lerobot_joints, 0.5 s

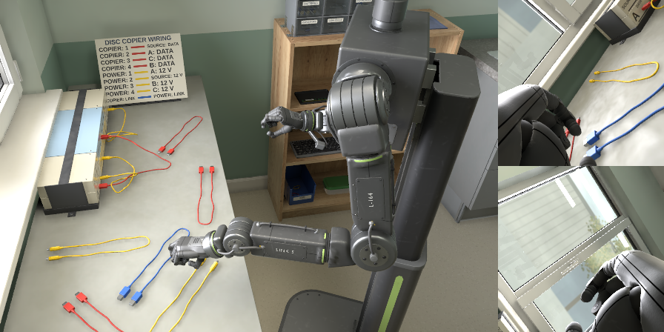R joints -44 9 -6 128 -52 22 40, 336 -104 1063, 83 27 -49, 37 40 84, 13, tips 14 21 90, 14 58 91, 5 36 63, -9 34 56, -18 33 50. L joints -21 8 8 107 5 -30 -2, 425 303 901, 33 13 -94, -94 -4 -34, 13, tips 14 -21 90, 15 -58 91, 5 -36 63, -9 -34 55, -18 -33 50. Torso joints 911. Base. Camera 45 949 1783, 24 -75 -62, -95 -31 1
{"right_j1.pos": -44.3, "right_j2.pos": 8.6, "right_j3.pos": -6.2, "right_j4.pos": 128.5, "right_j5.pos": -52.1, "right_j6.pos": 21.6, "right_j7.pos": 40.4, "right_grip.pos": 16, "right_thumb_x.pos": 14.1, "right_thumb_y.pos": 21.4, "right_thumb_z.pos": 90.5, "right_index_x.pos": 14.2, "right_index_y.pos": 57.8, "right_index_z.pos": 91.4, "right_middle_x.pos": 4.8, "right_middle_y.pos": 36.1, "right_middle_z.pos": 62.5, "right_ring_x.pos": -8.6, "right_ring_y.pos": 34.1, "right_ring_z.pos": 55.6, "right_little_x.pos": -18.0, "right_little_y.pos": 33.0, "right_little_z.pos": 50.0, "left_j1.pos": -21.1, "left_j2.pos": 7.5, "left_j3.pos": 8.5, "left_j4.pos": 107.2, "left_j5.pos": 5.3, "left_j6.pos": -30.2, "left_j7.pos": -1.7, "left_grip.pos": 16, "left_thumb_x.pos": 14.1, "left_thumb_y.pos": -21.2, "left_thumb_z.pos": 90.4, "left_index_x.pos": 14.5, "left_index_y.pos": -57.8, "left_index_z.pos": 91.2, "left_middle_x.pos": 4.8, "left_middle_y.pos": -36.3, "left_middle_z.pos": 62.5, "left_ring_x.pos": -8.6, "left_ring_y.pos": -33.8, "left_ring_z.pos": 55.4, "left_little_x.pos": -17.6, "left_little_y.pos": -32.5, "left_little_z.pos": 49.7, "t1.pos": 911.4, "forward.pos": 0.0, "left.pos": 0.0, "turn_left.pos": 0.0}

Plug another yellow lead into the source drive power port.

{"right_j1.pos": -44.3, "right_j2.pos": 8.5, "right_j3.pos": -6.2, "right_j4.pos": 128.5, "right_j5.pos": -52.1, "right_j6.pos": 21.7, "right_j7.pos": 40.4, "right_grip.pos": 16, "right_thumb_x.pos": 14.1, "right_thumb_y.pos": 21.4, "right_thumb_z.pos": 90.5, "right_index_x.pos": 14.2, "right_index_y.pos": 57.5, "right_index_z.pos": 91.4, "right_middle_x.pos": 4.7, "right_middle_y.pos": 36.1, "right_middle_z.pos": 62.7, "right_ring_x.pos": -8.6, "right_ring_y.pos": 34.1, "right_ring_z.pos": 55.7, "right_little_x.pos": -17.5, "right_little_y.pos": 33.3, "right_little_z.pos": 49.4, "left_j1.pos": -6.0, "left_j2.pos": 6.4, "left_j3.pos": 17.6, "left_j4.pos": 94.7, "left_j5.pos": 40.8, "left_j6.pos": -66.2, "left_j7.pos": -27.7, "left_grip.pos": 17, "left_thumb_x.pos": 13.9, "left_thumb_y.pos": -20.7, "left_thumb_z.pos": 90.2, "left_index_x.pos": 14.1, "left_index_y.pos": -57.8, "left_index_z.pos": 90.8, "left_middle_x.pos": 4.7, "left_middle_y.pos": -36.4, "left_middle_z.pos": 62.7, "left_ring_x.pos": -8.7, "left_ring_y.pos": -33.4, "left_ring_z.pos": 54.7, "left_little_x.pos": -17.2, "left_little_y.pos": -32.4, "left_little_z.pos": 49.7, "t1.pos": 911.4, "forward.pos": 0.0, "left.pos": 0.0, "turn_left.pos": 0.0}
